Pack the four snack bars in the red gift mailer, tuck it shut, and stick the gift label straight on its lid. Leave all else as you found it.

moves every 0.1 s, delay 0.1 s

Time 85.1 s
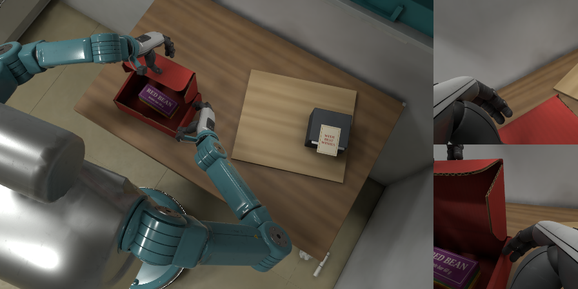C574 R475810354441574532551504586073t516502624i521590625m504590626e527760255 L459776381526596488453501412043t516482624i521425625m504424625e364752368

Rt498502500i499500500 L491516482507499502500
L492516482509500503500
L492514482510500504500t499500500
Rt498502500 L493511484510499503500
L494509487508499502500
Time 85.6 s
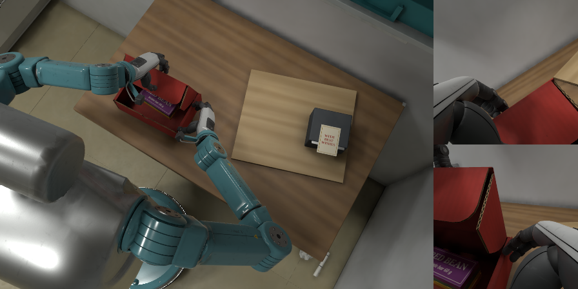C574 R475810354441574532551504586073t516503624i521590625m504590626e527760255 L454783372521598503453513413043t516482624i521424625m504424625e362757364

L497506492
Rt497502500 L499503497501500501500m500501500
hold
Rt497503501 Lt499500500m500502500
L500502501501500500500
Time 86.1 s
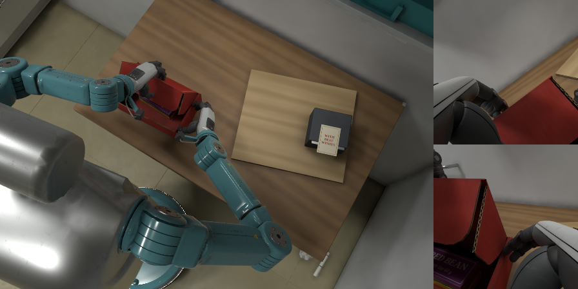C574 R475810354441574532551504586073t516503624i521590625m504590626e527760255 L453785370520598509454517413044t515483624i521424625m504423625e363759363

L498505498503500500500t499499500
Rt497503500 L496508495506500500500t499499500
Rt499502500i500498501m500499500 L494511492508499500500t499499501e498505496
Rt500506500i500495500m500497499 L493513491509499500500
Rt500511500i500492500m500496499 L494514491510499500500i500501500m500502500
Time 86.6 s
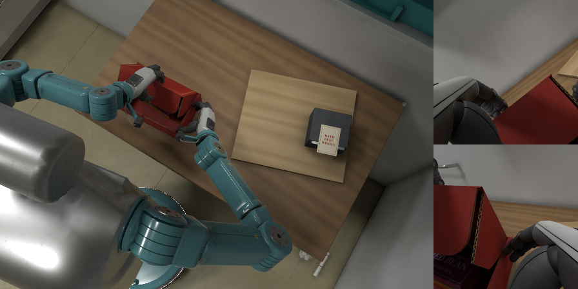C574 R475810354441574532551504586072t516503625i521590626m504590626e527760255 L452788367520596519454526415044t515483625i521424625m504424625e362761361

Ri500492500 L495514491510499499500
Ri500496500 L495513493508499499500
Rt499506500i500499500m500501500 L496511495506499500500t499498499i500502500
Rt499503500i500501500 L498508498504499500500
Rt499500500i500503501m500502501
